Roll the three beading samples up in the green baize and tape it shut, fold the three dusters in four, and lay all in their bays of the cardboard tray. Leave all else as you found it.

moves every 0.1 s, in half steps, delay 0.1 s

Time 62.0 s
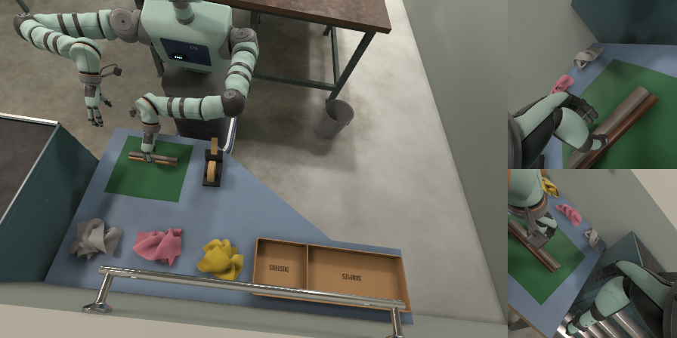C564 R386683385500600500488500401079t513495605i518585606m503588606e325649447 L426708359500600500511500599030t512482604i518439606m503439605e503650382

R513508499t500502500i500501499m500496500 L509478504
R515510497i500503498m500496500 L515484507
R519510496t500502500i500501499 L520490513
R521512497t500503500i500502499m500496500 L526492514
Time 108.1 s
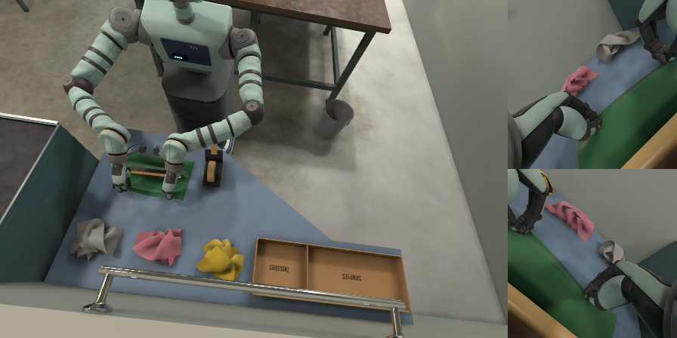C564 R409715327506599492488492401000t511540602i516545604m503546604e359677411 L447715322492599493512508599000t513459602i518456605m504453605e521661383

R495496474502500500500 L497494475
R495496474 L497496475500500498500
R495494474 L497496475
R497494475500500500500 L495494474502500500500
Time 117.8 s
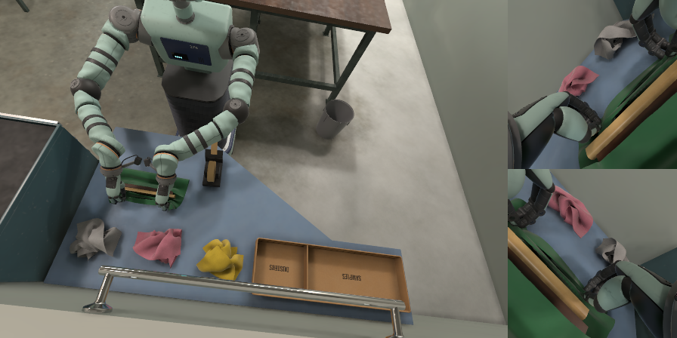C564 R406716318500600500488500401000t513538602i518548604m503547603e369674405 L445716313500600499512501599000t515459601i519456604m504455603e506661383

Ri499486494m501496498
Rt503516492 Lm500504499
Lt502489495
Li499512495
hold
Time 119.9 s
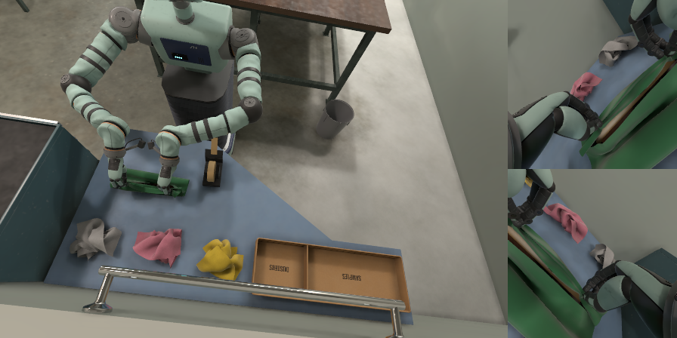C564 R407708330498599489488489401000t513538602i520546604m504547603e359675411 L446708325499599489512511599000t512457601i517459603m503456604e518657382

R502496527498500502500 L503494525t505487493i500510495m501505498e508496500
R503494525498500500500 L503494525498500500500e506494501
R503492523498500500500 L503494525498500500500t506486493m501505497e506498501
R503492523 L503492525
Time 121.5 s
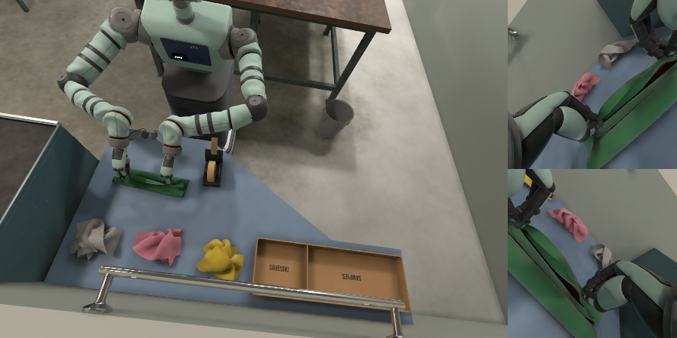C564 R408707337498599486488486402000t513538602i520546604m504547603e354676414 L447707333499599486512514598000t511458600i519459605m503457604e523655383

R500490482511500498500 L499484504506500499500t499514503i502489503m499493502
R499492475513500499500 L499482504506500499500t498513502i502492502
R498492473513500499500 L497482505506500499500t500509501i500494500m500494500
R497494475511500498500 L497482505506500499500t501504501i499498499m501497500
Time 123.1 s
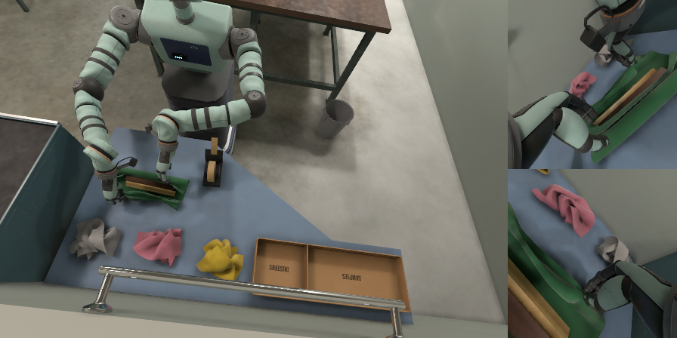C564 R406713317502599514488514402000t512538602i518546604m504547603e374670402 L446700337500600499512501599033t513484605i518438606m503438606e521650382

R500502500i499487494m500495498 L501500504
hold
hold
Rt503516492
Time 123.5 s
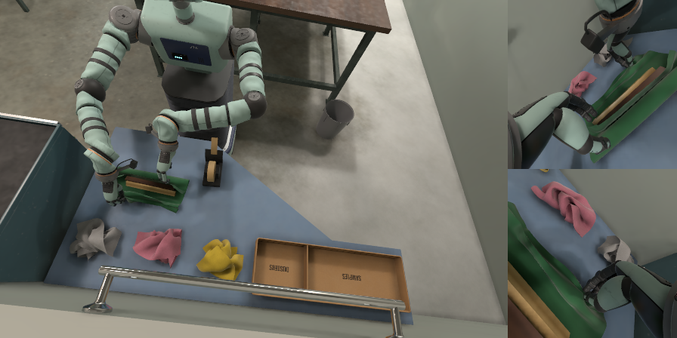C564 R406714317502599514488514402000t513538602i519545604m504547604e376670402 L446701337500600500512500599040t513487605i518434606m503434606e521650382

hold
hold
L500496502
hold
L500498502
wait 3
Rt502514494i497489495m500496498
R500496502t502513495i497490496m500497499
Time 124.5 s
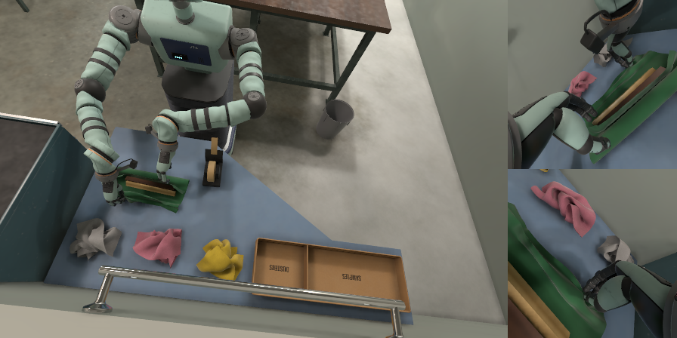C564 R406714317502599514488514402000t513538602i519545604m504547604e376670402 L446701337500600500512500599040t513487605i518434606m503434606e521650382

R500494502498500500500t502508497i498493497m500498499
R502494502496500499500t502497501i500499500m500501501
R501494504496500501500t502489502i501505500m500505501
R499492504496500501500i501504500m500503501
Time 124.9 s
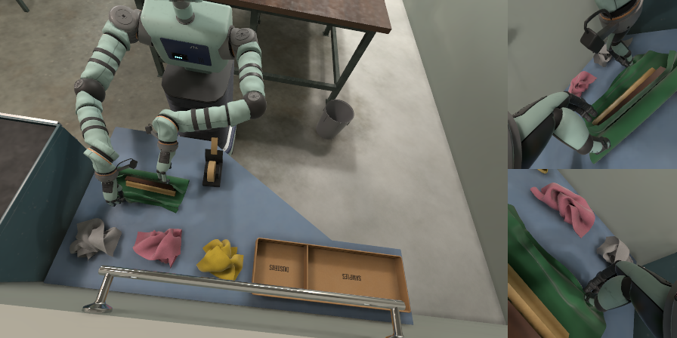C564 R406713316502599512488512401000t511538602i517547605m503548604e375670402 L446701337500600500512500599040t513487605i518434606m503434606e521650382

R501490504494500501500t501487502i500508501m500506501
R501486506494500501500t500495501i500504501m500502500
R500480508492500500500t500493500i500506500m500506500
R500476508492500500500t500499500i500501500m500502500
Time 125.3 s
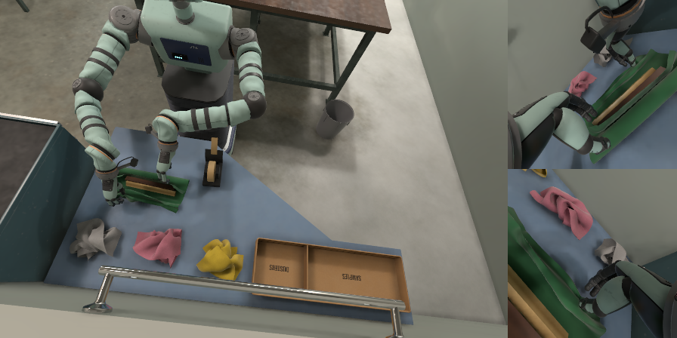C564 R406712316501600508488508401015t513525605i518553606m503553605e373671403 L446701337500600500512500599040t513487605i518434606m503434606e521650382

R502472509492500500500t500494500i500506500m500506500
R502472511491500502500t500498500i500502500m500502500
R500474516494500501500t500494500i500506500m500506500
R501474525t500498500i500501500m500501500
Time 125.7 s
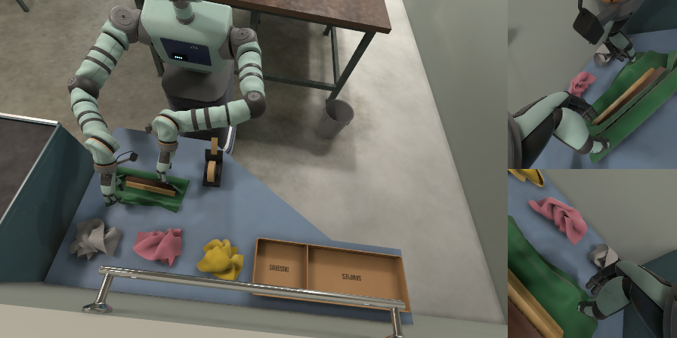C564 R406707318500600501488501401024t513521605i518558605m503558605e369670404 L446701337500600500512500599040t513487605i518434606m503434606e521650382

R501474539t500495500i500505500m500505500
R503474552t500498500i500502500m500502500e468494513
R505476561t500495500i500505500m500505500e466492515
R506482563t500498500i500501500m500501500
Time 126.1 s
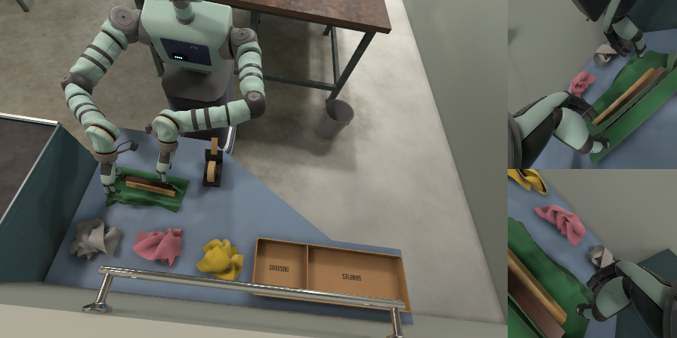C564 R406702325500600499488499401033t513517604i518562606m503562605e362670407 L446701337500600500512500599040t513487605i518434606m503434606e521650382

R505492559t500497500i500503500m500503500
R507500553502500500500
R505502540
R504502530
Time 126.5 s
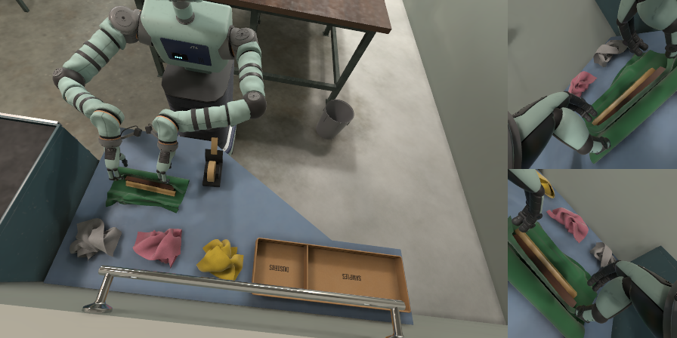C564 R407700338500600499488499401039t512514604i518565606m503565605e355670411 L446701337500600500512500599040t513487605i518434606m503434606e521650382

hold
R503498507
R502498502
hold
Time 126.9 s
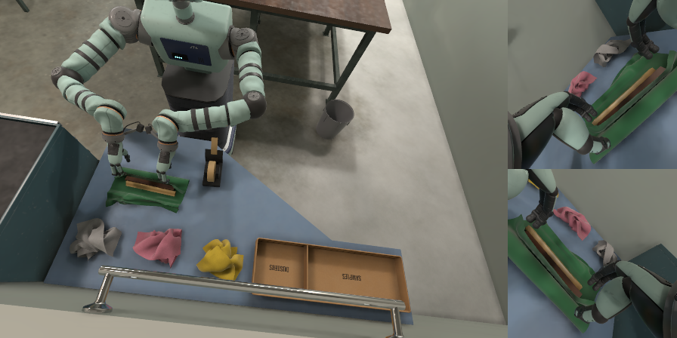C564 R408701342500600500488500401040t512513604i518566605m503566605e353670413 L446701337500600500512500599040t513487605i518434606m503434606e521650382

hold
hold
hold
R502496500
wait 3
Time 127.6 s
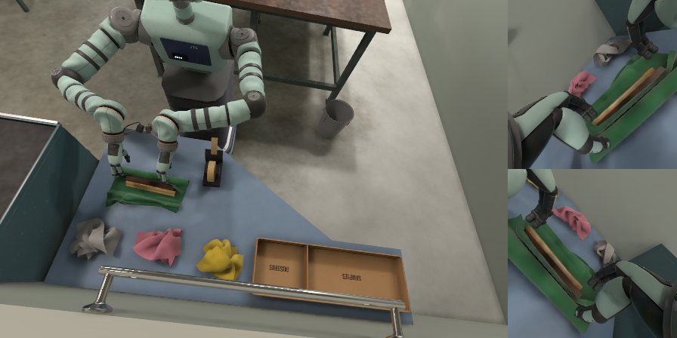C564 R408701341500600500488500401040t512513604i518566605m503566605e354670412 L446701337500600500512500599040t513487605i518434606m503434606e521650382

R502500500t500501500i500499500m500498500 L500498498t500499500i500501500m500501500
R502502498498502498500t500503500i500497500m500497500 L499502494500502500500t500496500i500504500m500504500
R505506497498504498500t501505500m500499500 L500508490500504500500t500493499i500505499m500503499
R505510495500504498500t501511498i500493499m500497499 L501510488500504500500t500498500m500503500
R503512495501504496500t500503500i500496500m500496500 L500512490500504500500t500498500i500503500m500502500
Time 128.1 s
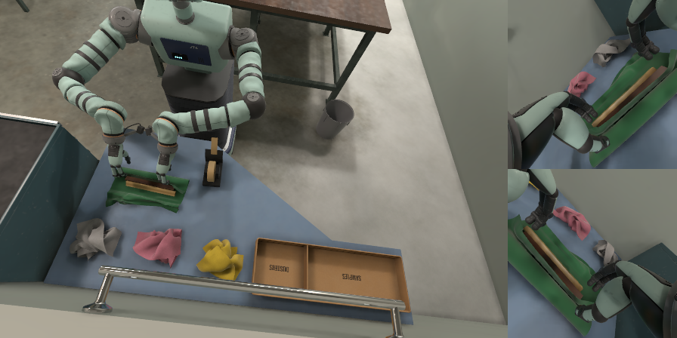C564 R408702341501600500487500401035t513516605i518564606m503564605e354671412 L445702335500600500514500599034t513484604i518438606m503437605e520651382

R503512497499504496500t500505499i500495499m500497499 L500512492500504500500t501492499i500506499m500504499
R502512498t499498501i500499500m500499500 L499512494500506500500t500496500i500504500m500505500
R502512498498502498500t500499500i500499500m500498500 L499512494t500497500i500502500m500502500
R500514498498502498500t500504499i500497500 L501514494500502502500t500491498i500506499m500504499
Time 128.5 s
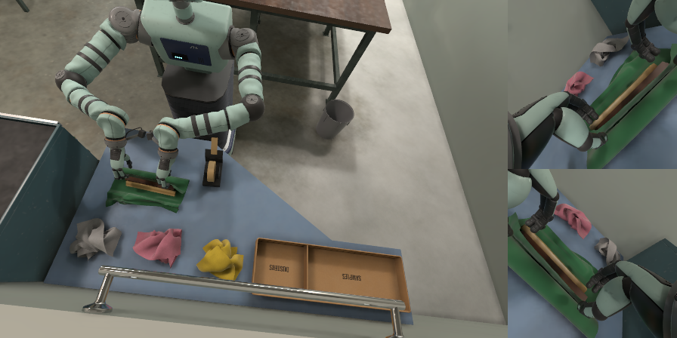C564 R409706339504600500484500401025t513522604i518558605m503560605e355673412 L445706333500600500518500598023t513478604i518443605m503441605e520654382

R500516500498502498500t500501500i500499500 L500514498t499500500i500499500m500501500
R502516500m501500500 L500514498t500495499i500503499m500503499
R502514500t500505499i500497499m500498499 L500516498t500503501i500498501m500501501
R500510502t500500501i500499500m500498500 L500512500t500498500i500502500m500501500
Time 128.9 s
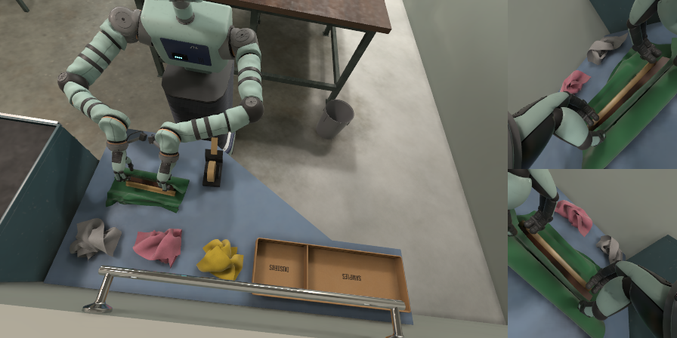C564 R409710339505600499483500401023t513522604i518557605m503559605e356675413 L445710331500600500519500598018t513475604i518445604m503444605e519657382

R500506502t500503500i500499500m500499500 L500506502t501490497i500506498m500503499
R500502502t501510497i499494498m500497499 L502502502t500502500i500499500m501500500
Rt500501500i500501500m500501500 Lt500505501i500497501
Rt500506499i500497500m500498500 Lm500498501
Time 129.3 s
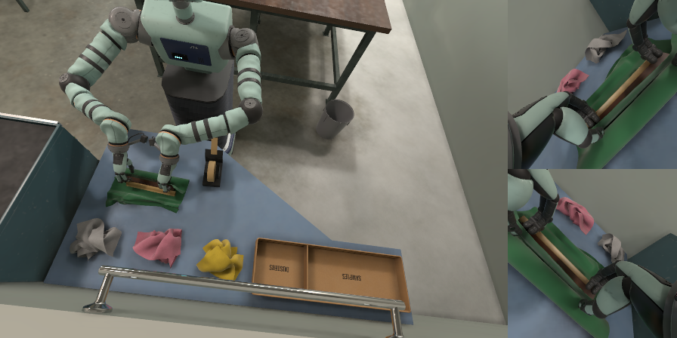C564 R409712338505600499483500401016t513527604i518554604m504557604e356677413 L445712331500600500519500598010t513470602i518449604m503446604e519658382

Rt499494502i500503502m500500501
Rt500501500i500499500m500499500
Rt500497501i500501501m500500501 Lt500499500i500501500m500502500
Lt500498500m500501500
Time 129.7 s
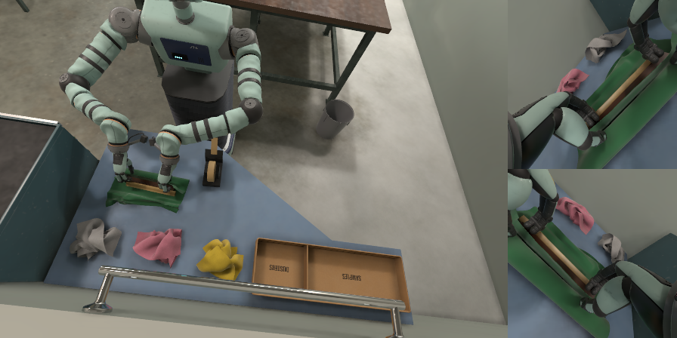C564 R409712338505600499483500401015t513527604i518554605m503556605e356677413 L445712331500600500519500598020t513477604i518445605m503444605e519658382

Rt500503500i500498500m500499500 Lt500494499i500504499m500502499
Rt501509498i500493498m500497499 Lt500498500i500502500m500502500
Rt501513496i500491497m500495498 Lt500497500i500502500m500502500
Rt500496500i500501500m500498500 Lt500502501i500499501m500500501
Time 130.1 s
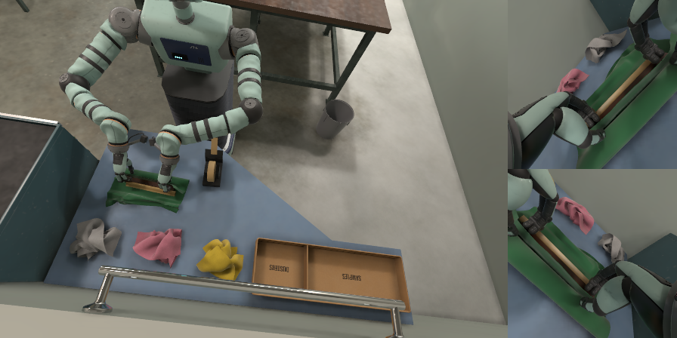C564 R409712338505600499483500401011t513530604i518551605m504555605e356677413 L445712331500600500519500598013t513473604i518447605m503446605e519658382

Rt499495502i500503502m500500501 Lt500499500i500501500m500501500
Rt499493502i500504502 Lt500501500
Rt500503500i500498500m500499500 Lt500499500
Rt500500501i500498500m500499500 Lt500494498i500504499m500502499
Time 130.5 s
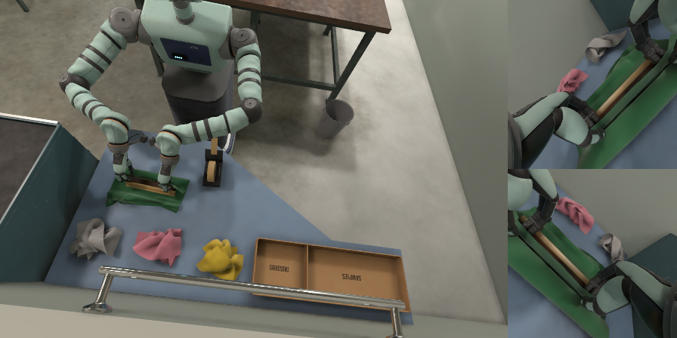C564 R409712338505600499483500401011t513529604i518551606m503553605e356677413 L445712331500600500519500598013t513473604i518448605m503447605e519658382

Rt500501500 Lt501489497i500507498m500504499
Rt500505498i500496498m500497499 Lt500501500i500499500m500501500
Rt500499500i500500499m500497500 Lt500503501i500498500
Ri500501500 Lt500499500i500501500m500501500
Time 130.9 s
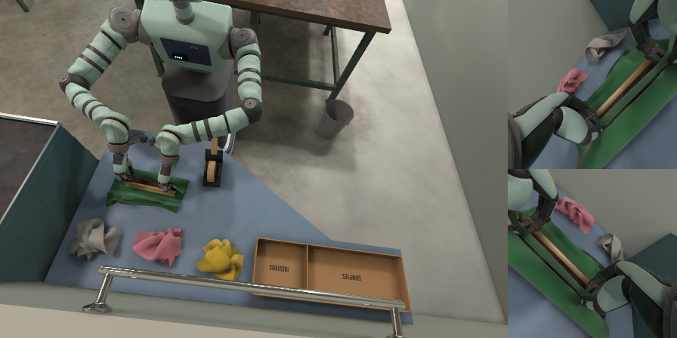C564 R409712338505600499483500401006t513531604i518549605m503552605e356677413 L445712331500600500519500598003t513466602i518452604m503450604e519658382

Lt500503501i500499501m500499500
Ri500501501 Lt500498500i500501500m500501500
Rt500501500m500498500 Lt499503501i500498501m500500501
Rt500504500i500496500m500495500 Lt500498501i500503501m500504501
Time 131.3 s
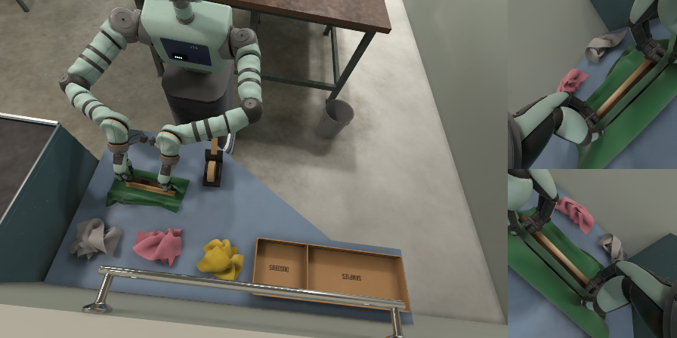C564 R409712338505600499483500401007t513530604i518550605m504550605e356677413 L445712331500600500519500598007t513470604i518450605m503450605e519658382

Ri500495500m500495500 Lt500498501m500505501
Rt500504500i500495500m500495500 Lt500496501i500506500m500506500
Rt500504500i500495500m500495500 Lt500495500i500507499m500506499
Rt500504500i500495499m500495500 Lt500494500i500507499m500506499
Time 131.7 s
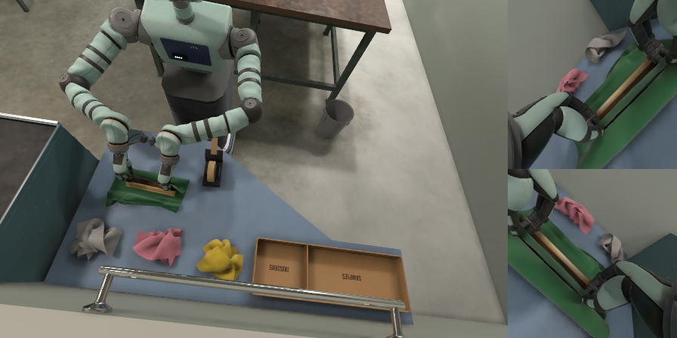C564 R409712338505600499483500401000t513533604i518546606m504544605e356677413 L445712331500600500519500598001t513468605i518453606m503454606e519658382

Rt500505500i500494499m500495500 Lt500494500i500506499m500506500
Rt500506499i500494498 Lt500493499i500503499m500501500
Rt500507499i500497499m500498499 Lt500489496i499506497m500503498
Rt500510497i499495498m500496498 Lt501483494i498511496m501506497
